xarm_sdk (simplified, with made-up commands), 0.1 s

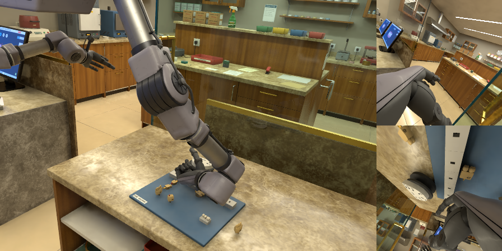R 252 -358 110, 56 74 38, 7 42 -91, 29, tips 15 16 124, 23 76 125, 5 43 75, -11 40 66, -27 38 59. L 422 217 310, 80 -37 -47, -43 -90 -3, 96, tips 15 12 123, 26 -105 124, 5 -106 125, -16 -106 122, -40 -102 103. Base. Camera -473 -778 580, 79 47 -39, 54 -84 9
right.set_servo_cartesian([252.1, -358.0, 110.4, -67.2, 10.6, -32.9])
right.set_gripper_position(256)
right.move_thumb(15.1, 15.9, 124.3)
right.move_index(23.1, 76.2, 125.3)
right.move_middle(5.0, 43.4, 74.5)
right.move_ring(-11.3, 40.1, 66.4)
right.move_little(-27.1, 37.6, 59.3)
left.set_servo_cartesian([422.4, 216.7, 310.1, -176.3, -61.7, -28.7])
left.set_gripper_position(850)
left.move_thumb(15.0, 12.0, 123.1)
left.move_index(25.9, -105.4, 124.4)
left.move_middle(5.0, -106.2, 125.3)
left.move_ring(-16.1, -106.4, 121.7)
left.move_little(-39.7, -102.0, 103.2)
base.move(0.0, 0.0, 0.0)

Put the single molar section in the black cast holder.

right.set_servo_cartesian([249.2, -359.8, 112.8, -67.7, 2.8, -28.6])
right.set_gripper_position(255)
right.move_thumb(15.2, 16.6, 124.3)
right.move_index(23.3, 75.9, 125.3)
right.move_middle(5.0, 43.8, 74.6)
right.move_ring(-11.3, 40.3, 66.6)
right.move_little(-27.0, 37.6, 59.1)
left.set_servo_cartesian([422.5, 216.9, 309.9, -176.3, -61.6, -28.7])
base.move(-0.1, -0.1, 0.0)
